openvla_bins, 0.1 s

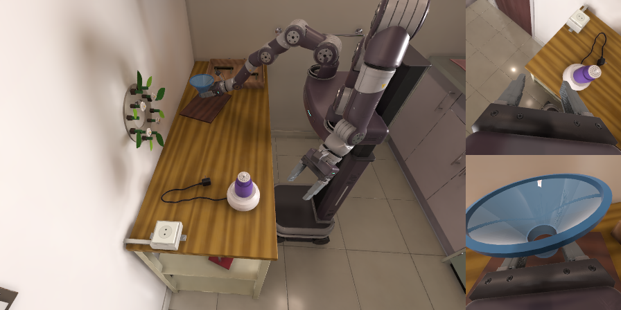R -178 -394 1442, -92 14 38, 16 -74 65, 62. L 214 102 736, -50 75 43, -46 -65 60, 70. Base. Camera 897, -1 -66 -75

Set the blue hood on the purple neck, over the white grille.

133 122 130 128 128 128 143 128 128 128 128 128 128 191 128 128 128
